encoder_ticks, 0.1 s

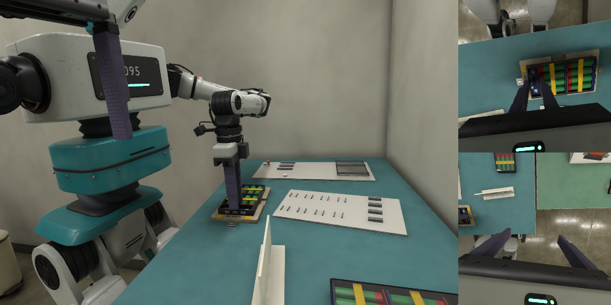R joints -14 131 28 113 -50 83 -145, 372 -309 297, 0 0 -100, 0 -100 0, 128. L joints 66 35 -82 124 -110 96 96, 331 105 43, 0 0 -100, -17 99 0, 29. Torso joints 318. Base. Camera 633 -452 329, -47 85 -23, 88 46 -10
1886,3536,2366,3330,1475,2988,403,128,2800,2447,1117,3459,801,3138,3142,29,318,0,0,2048

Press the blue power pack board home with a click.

1886,3536,2366,3330,1475,2988,403,128,2800,2447,1117,3459,801,3138,3142,4,318,0,0,2048
